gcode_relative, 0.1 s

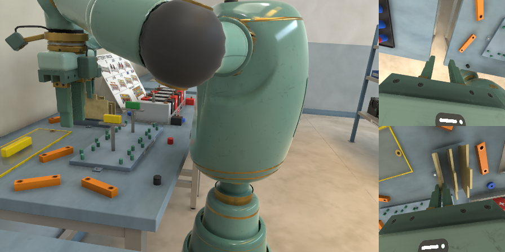R 605 -241 130, -1 0 -100, -1 -100 0, 5. L 330 385 234, 0 -1 -100, 1 -100 1, 34. Base. Camera 46 879 397, 12 -95 -30, -99 -15 5

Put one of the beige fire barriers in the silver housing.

T1 G91 G1 X-0.1 Y-0.9 Z20.8 A0.0 B0.0 C0.0 S0.0
